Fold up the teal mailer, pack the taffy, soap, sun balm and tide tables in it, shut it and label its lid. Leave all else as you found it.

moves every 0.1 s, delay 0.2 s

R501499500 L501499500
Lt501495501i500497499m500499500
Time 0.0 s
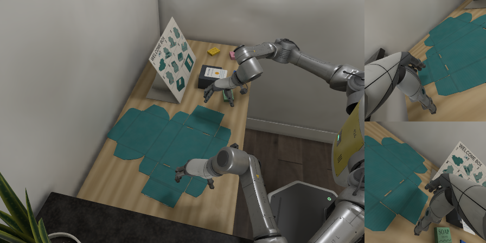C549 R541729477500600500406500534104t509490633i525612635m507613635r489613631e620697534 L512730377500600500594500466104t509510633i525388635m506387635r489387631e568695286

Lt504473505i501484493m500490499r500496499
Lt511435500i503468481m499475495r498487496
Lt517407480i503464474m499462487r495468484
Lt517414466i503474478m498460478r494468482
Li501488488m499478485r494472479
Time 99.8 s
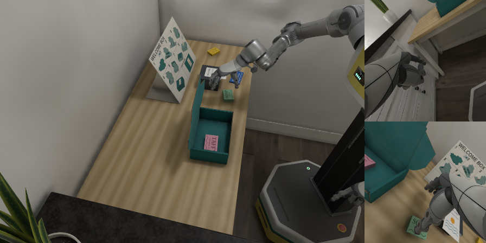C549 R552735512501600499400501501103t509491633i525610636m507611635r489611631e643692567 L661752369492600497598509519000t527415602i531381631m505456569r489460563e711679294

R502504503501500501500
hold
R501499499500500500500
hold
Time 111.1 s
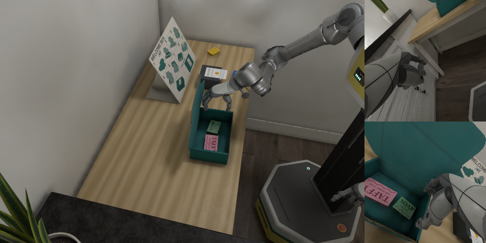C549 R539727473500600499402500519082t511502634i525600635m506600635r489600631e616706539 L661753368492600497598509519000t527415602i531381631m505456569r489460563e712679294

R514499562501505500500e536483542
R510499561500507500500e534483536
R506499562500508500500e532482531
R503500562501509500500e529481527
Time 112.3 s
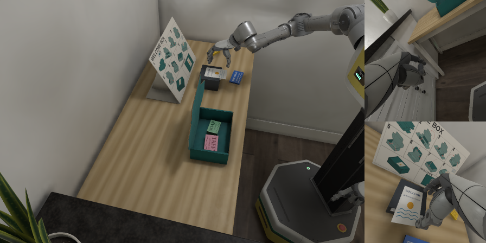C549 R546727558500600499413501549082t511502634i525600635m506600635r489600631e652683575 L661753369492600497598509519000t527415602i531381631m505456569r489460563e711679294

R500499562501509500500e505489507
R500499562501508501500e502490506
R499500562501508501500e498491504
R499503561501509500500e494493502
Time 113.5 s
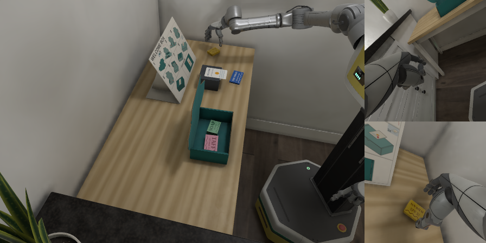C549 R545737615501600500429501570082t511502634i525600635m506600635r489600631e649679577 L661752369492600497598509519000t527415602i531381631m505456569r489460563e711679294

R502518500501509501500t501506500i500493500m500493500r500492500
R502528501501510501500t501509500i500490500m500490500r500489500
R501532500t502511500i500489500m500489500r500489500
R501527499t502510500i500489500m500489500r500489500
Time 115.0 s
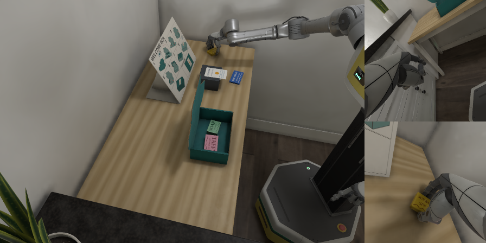C549 R545753615500600501437499578044t513519634i525579636m506579635r489580631e646689570 L661753369492600497598509519000t527415602i531381631m505456569r489460563e711679294

R501491499t501515498
R501477499t501515498
R501460498t501515497e508481514
R502445494t501515497e510473518
R502445479500497500500t501515497
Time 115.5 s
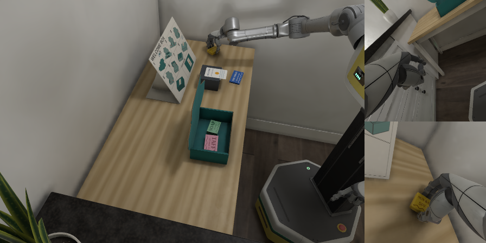C549 R545745615499600501438499578044t513519634i525579636m506579635r489580631e648685573 L661753369492600497598509519000t527415602i531381631m505456569r489460563e711679294

R502459459500493500500t501515498
R502477443500490499500t501515498
R501490436500489499500t501515498
R501498433499489499500t501515497e504507497
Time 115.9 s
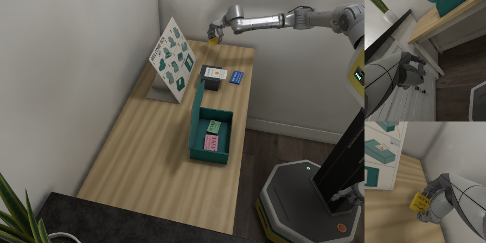C549 R545728603499600501432498574044t513519634i525579636m506579636r489580631e653679577 L661753369492600497598509519000t527415602i531381631m505456569r489460563e711679294

R502500433499489500500t501515497e500507496
R502500433499489500500t501515497e497510494
R502500432499490500500t501515498e492512492
R502500432499490499500t501515498r500498500
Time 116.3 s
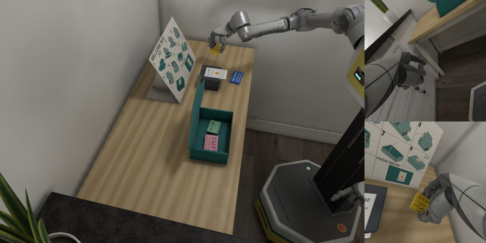C549 R546727574499600502422498562044t513519634i525579636m506579636r489580631e654683575 L661752369492600497598509519000t527415602i531381631m505456569r489460563e711679294

R501500433499489499500t501515498
R501499433499489500500t501515498
R502500432499489500500t501515498r500497499
R502500433499489499500t501515497e476515483
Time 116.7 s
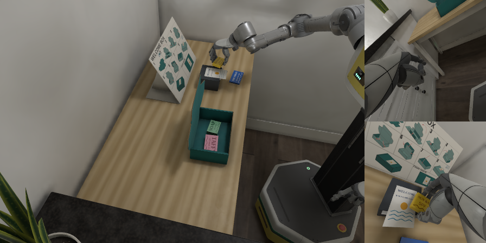C549 R546727542499600501412498548044t513519634i525579636m506579636r489580632e648690570 L661753369492600497598509519000t527415602i531381631m505456569r489460563e711679294

R501500433499489499500t501515497e473515481
R500499434499489500500t501515497r500498500e472517476
R499499434499489500500t501515498e470517472
R496499435499490500500t501515498e466516468
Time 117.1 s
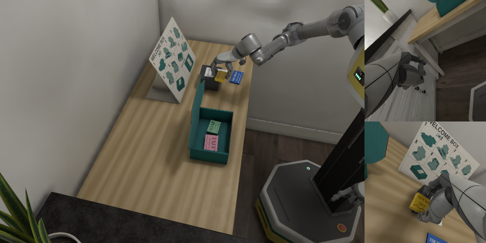C549 R546728516499600501406499535044t513519634i525578636m506579635r489579631e636697561 L661753369492600497598509519000t527415602i531381631m505456569r489460563e711679294

R491500435500491500500t500515498e463515464
R486500436500493500500t501515497
R484500437t501515497
R483504438499499500500t501515497
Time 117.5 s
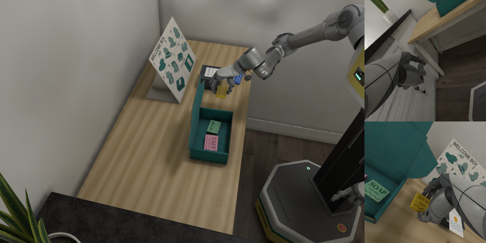C549 R542728484499600502402499520044t513519634i525578636m506579635r489579631e620704545 L661753368492600497598509519000t527415602i531381631m505456569r489460563e711679294

R483510440t500515498r500497499e470509450
R488511455t500515498e480505463
R495505479t500515498
Rt501515497r500498500
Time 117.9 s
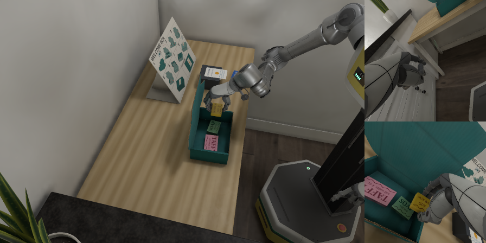C549 R535731459500600502402499519044t513519634i525578636m506579635r489579631e608708524 L661753368492600497598509519000t527415602i531381631m505456569r489460563e712679294

Rt501516497
Rt501515497
Rt500515498
Rt500515498
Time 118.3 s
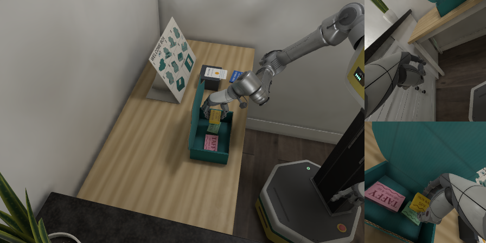C549 R535732458499600501402499519043t513519634i525578636m506579636r489579631e607708523 L661753368492600497598509519000t527415602i531381631m505456569r489460563e712679294

R501500502t500515498
R501500502t501515497
Rt501515497
Rt501515497
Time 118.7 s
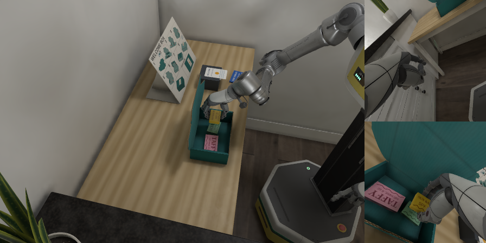C549 R535732459499600501402499519044t513519634i525578636m506579635r489579631e608708524 L661753368492600497598509519000t527415602i531381631m505456569r489460563e712679294

Rt500515498r500497499
R501501501t500515498
R501513501t500515498
R502526501499500499500t501516497r500498500
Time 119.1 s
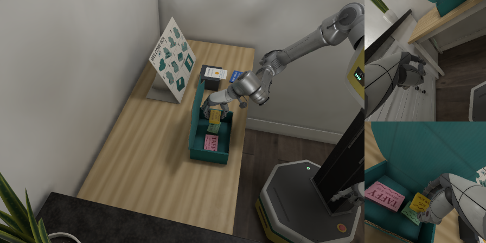C549 R534732459499600501402499519044t513519634i525578636m506579635r489579631e608708524 L661753368492600497598509519000t527415602i531381631m505456569r489460563e712679294

R502530502t501516497
R502527502t501516497
R502519501500499500500t500515498
R501512501t500515498i499492498r500497499
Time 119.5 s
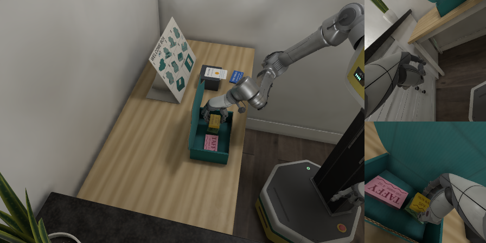C549 R535744459500600500402500519043t513519634i525578636m506579636r489579631e612711524 L661753368492600497598509519000t527415602i531381631m505456569r489460563e712679294

R501505501t500515498e500499502
R501501501t500515497
Rt501516497m500496499r500498500
Rt501516497
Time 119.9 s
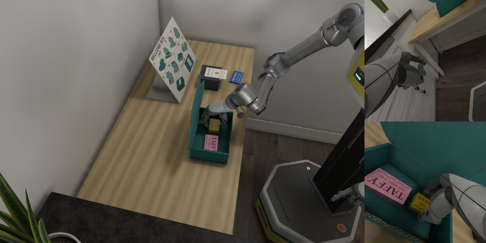C549 R535748459500600500402500518044t513519634i525578635m506579635r489579631e613711524 L661753368492600497598509519000t527415602i531381631m505456569r489460563e712679294

Rt500512498i499494499m500497499r500499500
Rt500504500i500498500m500499500
Rt500499500i500501500m500501500r500500499
Rr500501500
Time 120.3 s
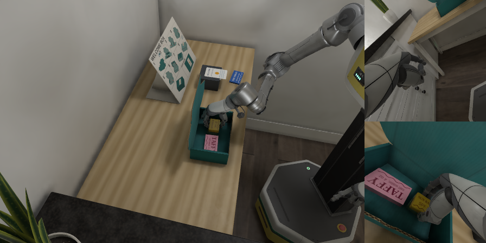C549 R535748459500600500402500518044t513519634i525578635m506579635r489579631e613711524 L661753368492600497598509519000t527415602i531381631m505456569r489460563e712679294

Rt500499500i500501500m500501500
Ri500501500m500501500r500502500
Rt500497500i500503500m500503500r500503500
Rt499495500i500507500m500508500r500508500
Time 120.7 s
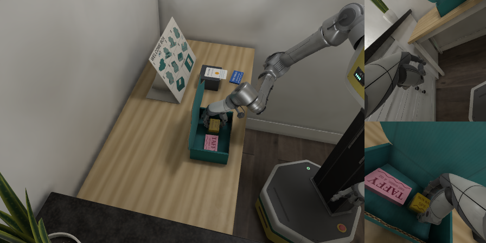C549 R535748459500600500402500518047t513517634i525580635m506580636r489580631e613711524 L661753368492600497598509519000t527415602i531381631m505456569r489460563e712679294

Rt499492500i500510500m500510500r500510500
Rt499491500i500512500m500512500r500512500
Rt498490500i500512500m500511500r500511500
Rt498490500i500512500m500511500r500511500
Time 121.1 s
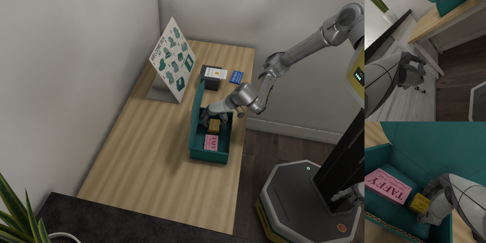C549 R535747459500600500402500518062t512511634i525588636m506589636r489589631e613711524 L661753368492600497598509519000t527415602i531381631m505456569r489460563e712679294

Rt498489500i500511500m500511500r500511500
Rt498489500i500510500m500511500r500511500
Rt499492499m500510499r500509500
Ri500505500r500506500
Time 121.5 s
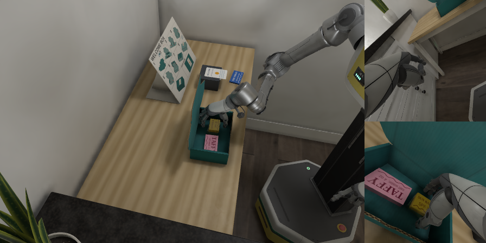C549 R535747459500600500402500518090t510497634i525603636m507603636r489604631e613711524 L661753368492600497598509519000t527415602i531381631m505456569r489460563e712679294

R501497501i500503500m500503500
R501485501
R501471503
R505457511500501500500
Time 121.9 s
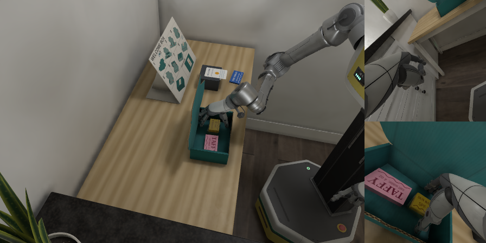C549 R535746459501600500402500518104t509491633i525611635m507611635r489611632e612711524 L661753368492600497598509519000t527415602i531381631m505456569r489460563e712679294

R511451523e495488518
R519465540500502500500e509489533
R525484555500503500500e527492544
R528496562500503499500e539492548
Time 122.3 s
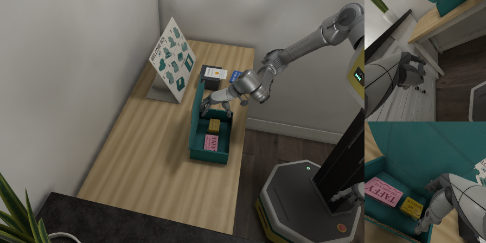C549 R540728469500600500402500520104t509491633i525611635m507611636r489611632e613707533 L661753368492600497598509519000t527415602i531381631m505456569r489460563e711679294

R529499562500503499500e545489548
R529500562500504500500e548485547
R529500561500504500500e550480545
R529500560501503500500
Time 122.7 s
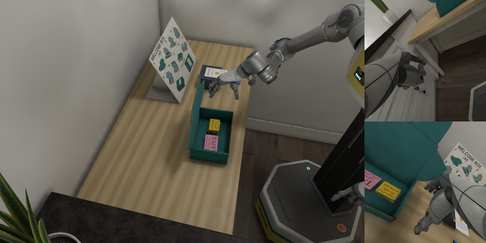C549 R552727495500600499403500525104t509491633i525611635m507611636r489611632e632702554 L661753369492600497598509519000t527415602i531381631m505456569r489460563e711679294

R529500561501503500500
R528501561500503500500
R528500560500503500500
R529502560501503500500
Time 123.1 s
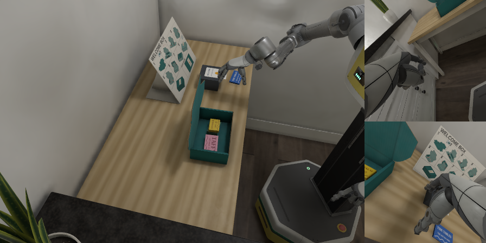C549 R563727519500600499404500529104t509491633i525611635m507611636r489611632e657690570 L661753369492600497598509519000t527415602i531381631m505456569r489460563e711679294

R528506559501504500500
R525521552501504500500
R520532542501503500500e537495496
R512524524e520499496
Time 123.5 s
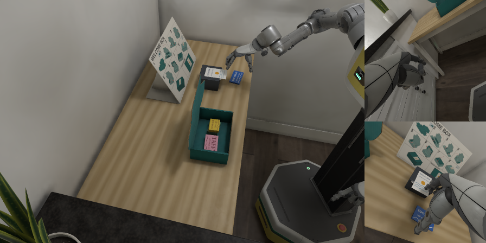C549 R576731547500600499406500534104t509491633i525611635m507611636r489611632e680679576 L661752369492600497598509519000t527415602i531381631m505456569r489460563e711679294

R504509508
hold
hold
hold
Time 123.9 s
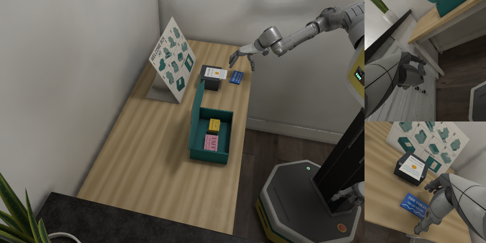C549 R579738553500600499406500535104t509491633i525611635m507611636r489611632e686679575 L661752369492600497598509519000t527415602i531381631m505456569r489460563e711679294

hold
hold
R500499498
hold
hold
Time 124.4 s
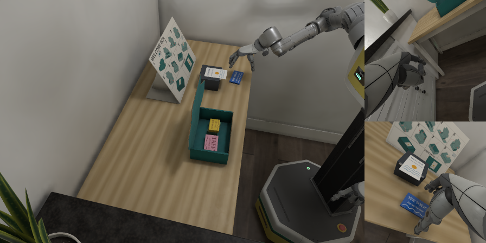C549 R579738553500600500406500535104t509491633i525611635m507611636r489611632e685679575 L661752369492600497598509519000t527415602i531381631m505456569r489460563e711679294

hold
R500514500500501500500
R500529501500502500500
R500534501
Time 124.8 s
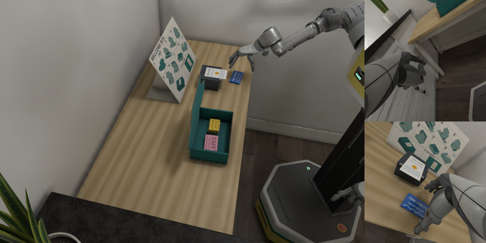C549 R578738553500600500406500535104t509491633i525611635m507611636r489611632e685681574 L661752369492600497598509519000t527415602i531381631m505456569r489460563e711679294

R500532500
R500523499
R500512499
R501505499
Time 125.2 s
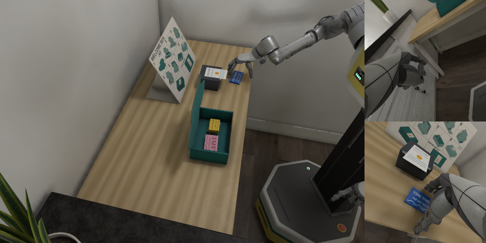C549 R578753553500600500407500537104t509491633i525611635m507611636r489611632e686689568 L661752369492600497598509519000t527415602i531381631m505456569r489460563e711679294

R501502500
hold
hold
Rt501505500i500499500m500496500r500497500
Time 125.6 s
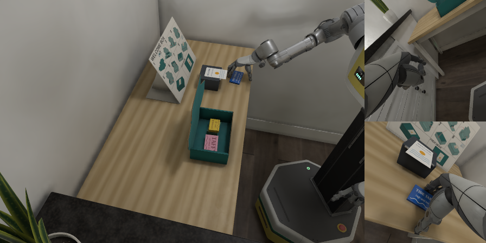C549 R578754553499600500407499537104t509491633i525611635m506611635r489611632e686690568 L661753369491600497598509519000t527415602i531381631m505456569r489460563e711679294

Rt501508500i500495500m500493500r500494500
Rt502511500i500492500m500490500r500491500
Rt502510500i500490499m500487500r500490500
Rt502511501i500490500m500487501r500489500
Rt502511501i500490500m500487501r500489500
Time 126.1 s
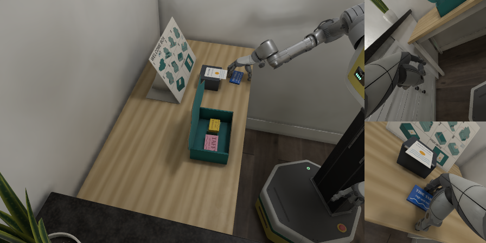C549 R578754553499600500407499537085t511502634i525602636m506605635r489602632e686690568 L661753369492600497598509519000t527415602i531381631m505456569r489460563e711679294

Rt502512500i500490500m500487500r500489500
Rt502511500i500489500m500488500r500489500
Rt502510500i500489500m500488500r500495500
Rt501503500i500495500m500495500r500495500
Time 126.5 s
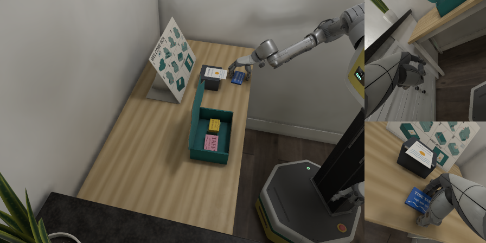C549 R578754553500600500407500537064t512511634i525591635m506592635r489590632e686690568 L661753368491600497598509519000t527415602i531381631m505456569r489460563e711679294

Rt500498500i500499500m500499500r500496500
Rt500506500i499497500m500499500r500496500
Rt501515498i499493499m500497499r500498500
Rt502522497i499490499m500496499r500498499
Rt501521497r500497499
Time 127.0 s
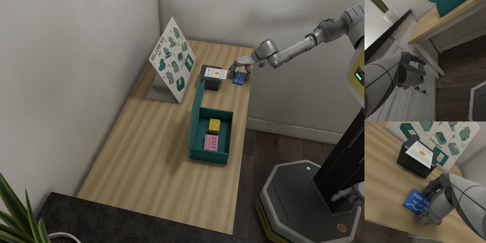C549 R578754553500600500407500537054t513515634i525585635m506586635r489584632e686690568 L661753368491600497598509519000t527415602i531381631m505456569r489460563e711679294

Rt501521496i499487498m500493499
Rt501521496r500497500
Rt501521496
Rt501521497
Rt501521497
Rt501521497
Rt501521497
Rt501521497
Rt501521497
Rt501521497
Rt501521497
Rt501521497
Rt501521496
Rt501521496
Rt500521497
Rt500521497
Rt500521497
R501493501t500521497
R501478501t500521497e499485511
R500459498t500521497i500488499e496476517
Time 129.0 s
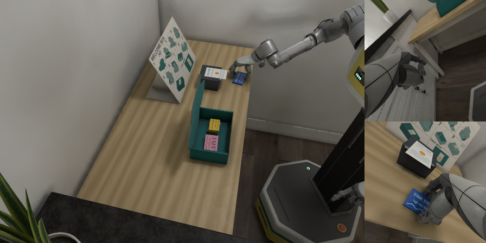C549 R578753553500600500407500537053t513516634i525585635m506585635r489584631e686689568 L661753369492600497598509519000t527415602i531381631m505456569r489460563e711679294

R499444494t500521497r500497499e493471520
R493445482t500521497e483478517
R485459463500498500500t500521496m500493499e466496508
R479476448500497500500t500521496r500499500e453513499
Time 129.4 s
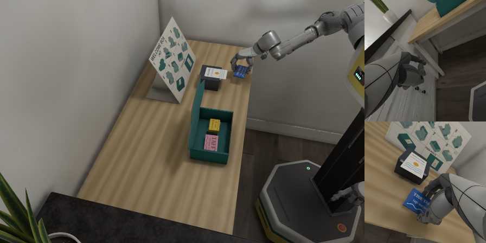C549 R578735551500600500407500537053t513516634i526585636m506585635r489583631e682679575 L661752369492600497598509519000t527415602i531381631m505456569r489460563e711679294

R476490441500497499500t500521496
R475497440500497499500t500521496
R476499439500497500500t500521496
R476498439500497500500t500521496
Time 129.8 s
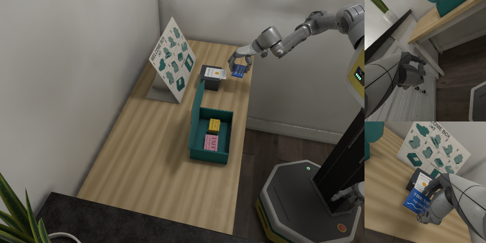C549 R568727529500600500406500533053t513516634i526585636m507586636r489582631e660689572 L661752369492600497598509519000t527415602i531381631m505456569r489460563e711679294

R476498439499497500500t500520496
R476499439499497500500t500520496m500492498
R476499439499497500500t500520497e449521457
R477499439499497500500t500521497e452516455
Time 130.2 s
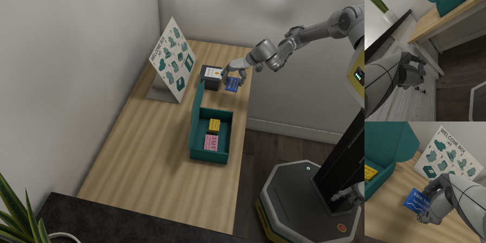C549 R557727502500600500404500530053t513516634i526585636m507586636r489582631e636702555 L661753369492600497598509519000t527415602i531381631m505456569r489460563e711679294

R477499439499497500500t500521497i498487498e456512452
R477499440500497501500t500521496e459509450
R477499440500497501500t500521496m499492498e462505450
R477499440499497500500t500521496e465502450
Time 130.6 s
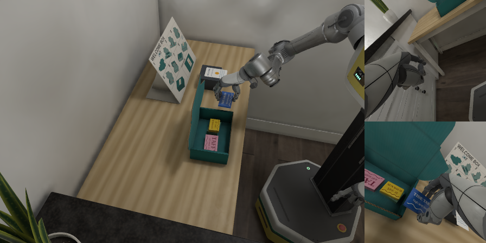C549 R545727472500600501403500525053t513516634i525585636m507585635r489581631e616708534 L661753368492600497598509519000t527415602i531381631m505456569r489460563e711679294

R476499440499497500500t500521496e467498449
R476503441499497501500t500521496e472496450
R477510443499497501500t500521496e478495452
R483511457t500521496e486496465
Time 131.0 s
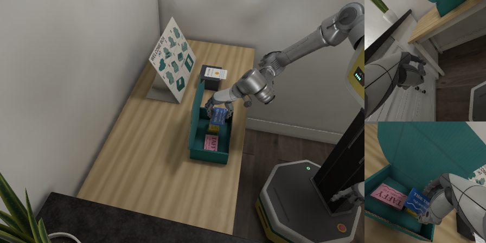C549 R536727448501600501402500521053t513516634i525585636m506585635r489581631e601707512 L661753368492600497598509519000t527415602i531381631m505456569r489460563e712679294

R493506481t500521496
Rt500521496
Rt500521496r500500501
Rt500521496
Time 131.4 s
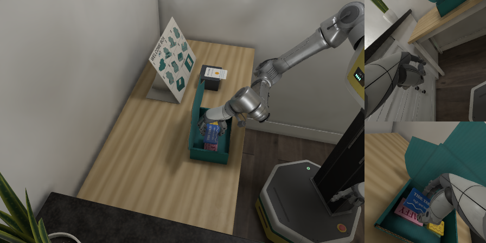C549 R530731433500600500402500519053t513516634i525585636m506585635r489581631e597706502 L661753368492600497598509519000t527415602i531381631m505456569r489460563e712679294

Rt500521496
Rt500521496r500499500
R501500503t500521496r500498500
Rt499521496
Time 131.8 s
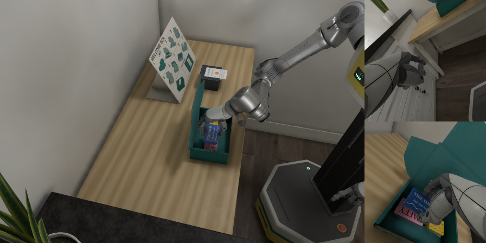C549 R530731433500600500402500519053t513516634i525585636m506585635r489581632e597706503 L661753368492600497598509519000t527415602i531381631m505456569r489460563e712679294

Rt499521496
Rt499521496
Rt499521496
R501502501t499521496
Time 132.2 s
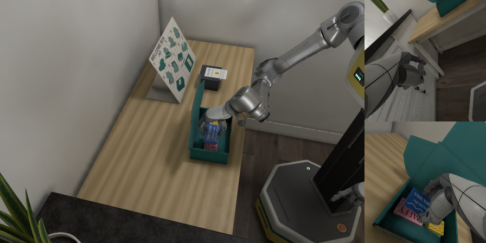C549 R530731434500600500402500519053t513516634i525585636m506585635r489580632e597706503 L661753368492600497598509519000t527415602i531381631m505456569r489460563e712679294

R501514500t499521496
R502527500t499521496
R502532500t499521496
R502530500500499500500t499521496
R502522500t499521496
